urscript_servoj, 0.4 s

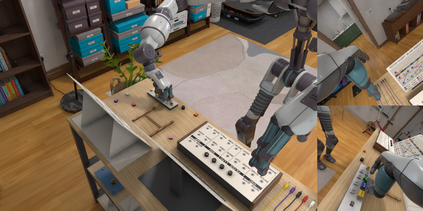R joints 82 56 -90 92 114 -59 -77, 621 -243 49, 0 0 -100, -15 99 0, 8, tips 24 37 135, 26 77 136, 9 54 92. L joints 99 64 -59 88 73 -80 20, 771 487 484, 0 0 -100, -100 0 0, 119, tips 22 14 152, 30 -130 154, 6 -130 154. Torso joints 534. Base. Camera 1186 669 936, -38 -65 -66, -86 52 -1
servoj([1.4340, 0.9691, -1.5624, 1.6008, 1.9959, -1.0254, -1.3415]) # right
rq_move(237) # right
set_thumb([0.024, 0.037, 0.135]) # right
set_index([0.026, 0.077, 0.136]) # right
set_middle([0.009, 0.054, 0.092]) # right
servoj([1.7252, 1.1172, -1.0380, 1.5333, 1.2715, -1.4047, 0.3554]) # left
rq_move(0) # left
set_thumb([0.022, 0.014, 0.152]) # left
set_index([0.030, -0.130, 0.154]) # left
set_middle([0.006, -0.130, 0.154]) # left
set_torso([0.534])
set_base([0.000, 0.000, 0.0000])

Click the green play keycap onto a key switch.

servoj([1.4349, 0.9690, -1.5539, 1.5816, 2.0049, -1.0432, -1.3575]) # right
rq_move(241) # right
set_thumb([0.024, 0.039, 0.133]) # right
servoj([1.7240, 1.1173, -1.0386, 1.5338, 1.2714, -1.4043, 0.3557]) # left
set_base([0.000, 0.000, 0.0003])
